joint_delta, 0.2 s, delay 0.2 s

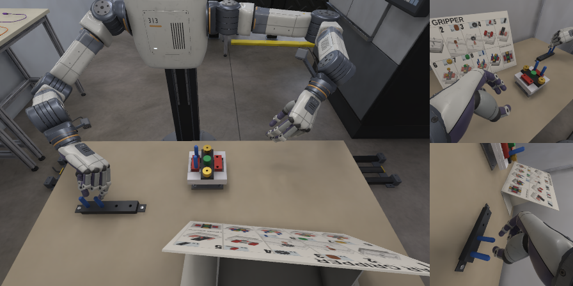R joints 53 35 -43 90 62 -60 -56, 686 -157 85, 59 -11 -80, 19 98 0, 14, tips 15 27 124, 15 68 126, 6 44 74, -10 40 66, -21 39 59. L joints 88 80 -86 97 123 -53 4, 529 334 166, -15 -56 -82, -97 25 0, 32, tips 15 -23 124, 24 -71 125, 6 -71 125, -10 -40 66, -21 -39 59. Torso joints 628. Camera 980 152 607, -67 2 -74, 2 100 1

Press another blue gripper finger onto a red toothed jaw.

R484498495487505517476491t500506501i500491500m500500500r500500500l499500499 L500500500500500500500499t500500500i500499500m500500500l500500500
